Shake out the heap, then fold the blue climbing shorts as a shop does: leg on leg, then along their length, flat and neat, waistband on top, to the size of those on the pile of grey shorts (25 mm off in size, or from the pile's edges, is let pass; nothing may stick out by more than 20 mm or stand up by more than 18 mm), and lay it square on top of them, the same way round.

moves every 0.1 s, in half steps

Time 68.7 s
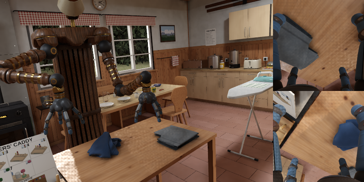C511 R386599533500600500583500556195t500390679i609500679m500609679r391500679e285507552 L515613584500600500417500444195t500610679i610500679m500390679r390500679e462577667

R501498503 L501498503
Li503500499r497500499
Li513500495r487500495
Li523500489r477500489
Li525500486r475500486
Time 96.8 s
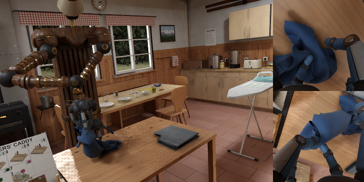C511 R410605542500600500591500540002t500493677i615500677m499516678r384500677e308519549 L413657598500600500437500578050t500535679i646500658m500465679r354500658e363566688

hold
hold
L501500503
L502506501e495492487
L502510501e492486480
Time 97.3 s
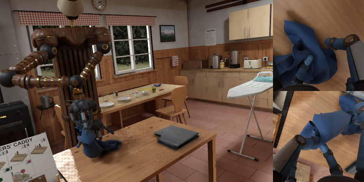C511 R410605543500600500591500540002t500493677i615500677m499516678r384500677e308520549 L413658597500600500437500578050t500535679i646500658m500465679r354500658e362565687

L502510501m500501500e492486480
L500510500e493486481
L502510501e493486481
L501510503e493486481
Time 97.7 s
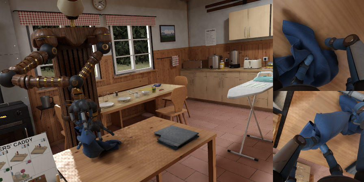C511 R410605543500600500591500540002t500493677i615500677m499516678r384500677e308520548 L413660597500600500437500578049t500535679i646500658m500466679r354500658e360562683

L501510503m500499501e495486482
L501510503e495486482
L501510503e495486482
L498510504e496486480
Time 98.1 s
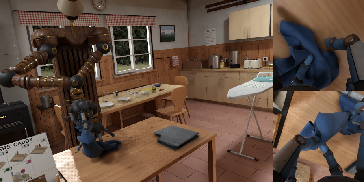C511 R410605543500600500591500540002t500493677i615500677m499516678r384500677e308520549 L413662597500600500437500578050t500535679i646500658m501465679r354500658e359559680

L501510503m499500500e496486480
L500512504e499492484
L500512504e505498489
R501498503 L501498503500500500500e504500495
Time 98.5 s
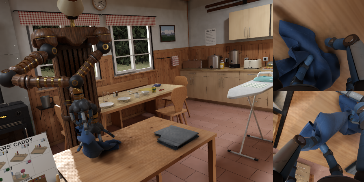C511 R410605543500600500591500540002t500493677i615500677m499516678r384500677e308519549 L413664597501600499437501578048t500535679i646500658m500467678r354500658e358557678

R501498503 L500496504m499498502
hold
Lm499498501
hold
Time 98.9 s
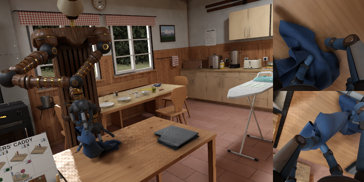C511 R410606543500600500591500540002t500493677i615500677m499516678r384500677e308520549 L413663597501600499438501578050t500535679i646500658m500465679r354500658e357557679

hold
Lt500498500m499500501
Lt500494500m499505500
Lm500505500
Lt500494500m500505500
L500500504502500501500t500494500m500505500
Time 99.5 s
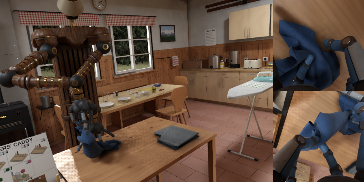C511 R410606543500600500591500540002t500493677i615500677m499516678r384500677e308520549 L413663597501600499438501578040t500529679i646500658m501469679r354500658e357557679

Lt500494500m499505500
Lt500494500m499505500
Lt500494500m499505500
Lt500494500m499505500
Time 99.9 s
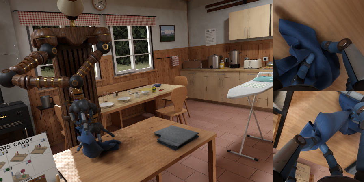C511 R410606543500600500591500540002t500493677i615500677m499516678r384500677e308520549 L413663597500600500438501578028t500522679i646500658m501474679r354500658e357557678

Lt500494500m499505500
Lt500494500m499506500
Lt500494500m499506500
Lt500494499m499506499
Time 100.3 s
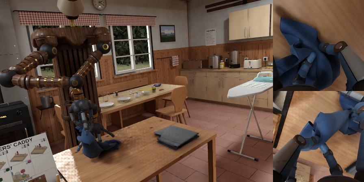C511 R410606543500600500591500540002t500493677i615500677m499516678r384500677e308520549 L413663597500600499438501578017t500515680i646500658m501478680r354500658e357556678

Lt500494499m499501499
Lt500494499
Lt500495500
Lt500495500
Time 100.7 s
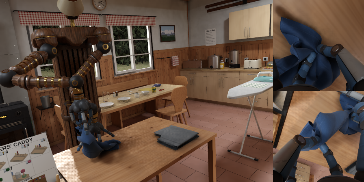C511 R410606543500600500591500540002t500493677i615500677m499516678r384500677e308520549 L413663597500600500438501578010t500508679i646500658m501478679r354500658e357556678

Lt500494501
Lt500493500m498503499
Lt500484489i496500504m498522488r504500504
L503502504t500474478i492500506m499537475r507500506
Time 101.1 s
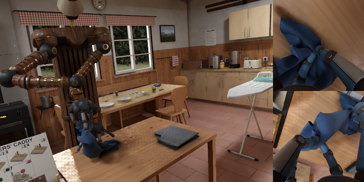C511 R410606543500600500591500540002t500493677i615500677m499516678r384500677e308520549 L413663597500600500438500578001t500502680i646500658m501481678r354500658e357556678

Lt500470473m499543467
Lt500470475i492500506m499540469r508500506
L500502504t500470476i492500506r508500506
Li492500505r508500506
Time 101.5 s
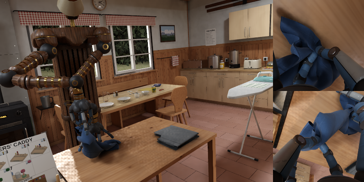C511 R410606543500600500591500540002t500493677i615500677m499516678r384500677e308520549 L413663597500600500438500578000t500503678i636500666m501484676r364500665e358557678

Li492500505r508500505
Li492500505r508500505
Li492500505r508500505
Li492500505r508500505
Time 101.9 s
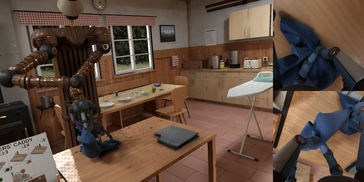C511 R410606543500600500591500540002t500493677i615500677m499516678r384500677e308520549 L413663597500600500438501578000t500503678i626500672m501484676r373500672e358557678

Li491500504r508500504
Li493500503
Li494500502
Lr504500502
hold
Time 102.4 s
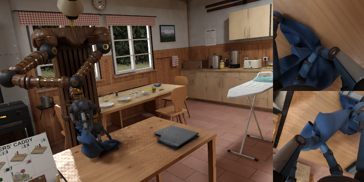C511 R410606543500600500591500540002t500493677i615500677m499516678r384500677e308520549 L413663597500600500438501578000t500503678i616500676m501484676r382500676e358557678

hold
hold
hold
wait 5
R501488503 L505488504
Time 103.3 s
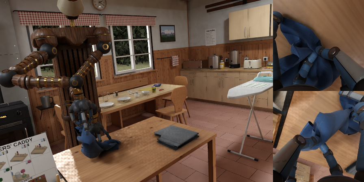C511 R410605543500600500591500540002t500493677i615500677m499516678r384500677e308520549 L413663597500600500438500578000t500503678i615500677m501484676r384500677e358557678

R501480503 L506470505e487476481
R501472503 L512450503e475456468
R501466503 L514436502e478460472
R501464503496500498500 L517432501
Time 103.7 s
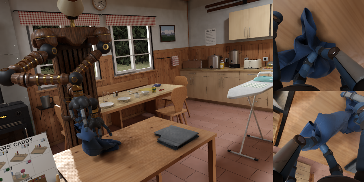C511 R410600542500600499591500540002t500493677i615500677m499516677r384500677e308517548 L416652597500600500438500578000t500503678i615500677m501484676r384500677e353550675

R503464504492500494500 L517434501
R503464504490500493500 L521436501
R503464504490500493500 L523438502497500496500
R505466503488500492500 L526442501494500495500
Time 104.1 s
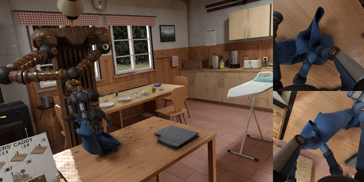C511 R411592542505600492591498540002t500493677i615500677m499516678r384500677e304515548 L421638597502600498438503578000t500503678i615500677m501484676r384500677e351546673

R506466501488500492500 L529444498492500494500
R507466499490500493500 L534446498490500493500
R509466500490500493500 L539448496490500493500e499492493
R508466502488500492500 L544450496490498493500
